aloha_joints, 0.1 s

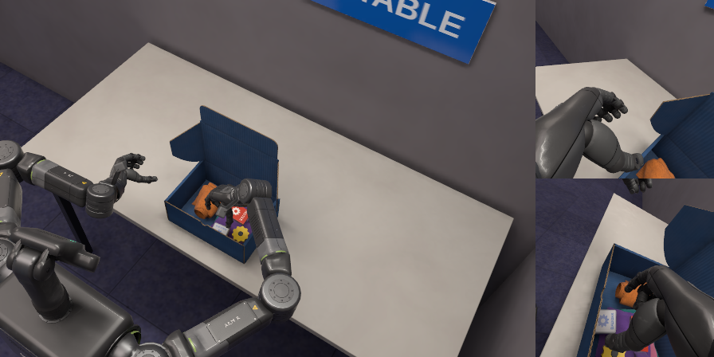R joints 87 27 -84 75 111 -64 -33, 524 -32 951, -14 4 -99, 21 98 1, 49, tips 15 3 125, 15 90 126, 6 44 74, -10 40 66, -22 39 60. L joints 87 50 -85 137 25 -105 161, 485 193 1054, 75 -32 -58, -40 -92 0, 66, tips 15 -6 125, 21 -87 126, 4 -87 126, -13 -88 122, -27 -90 109. Torso joints 282. Base. Camera -141 -565 2297, 52 29 -81, 54 -84 4
[1.516, 0.880, -1.482, 2.385, 0.441, -1.834, 2.818, 0.69, 0.015, -0.006, 0.125, 0.021, -0.087, 0.126, 0.004, -0.087, 0.126, -0.013, -0.088, 0.122, -0.027, -0.090, 0.109, 1.520, 0.475, -1.465, 1.311, 1.942, -1.117, -0.582, 0.51, 0.015, 0.003, 0.125, 0.015, 0.090, 0.126, 0.006, 0.044, 0.074, -0.010, 0.040, 0.066, -0.022, 0.039, 0.060, 0.282, 0.000, 0.000, 0.000]

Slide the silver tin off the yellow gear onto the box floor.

[1.516, 0.880, -1.481, 2.386, 0.441, -1.833, 2.818, 0.69, 0.015, -0.006, 0.125, 0.021, -0.087, 0.126, 0.004, -0.088, 0.126, -0.013, -0.088, 0.122, -0.027, -0.090, 0.109, 1.521, 0.408, -1.478, 1.222, 1.957, -1.175, -0.737, 0.50, 0.015, 0.003, 0.125, 0.015, 0.090, 0.126, 0.006, 0.044, 0.074, -0.010, 0.040, 0.067, -0.021, 0.039, 0.060, 0.282, 0.000, 0.000, 0.000]
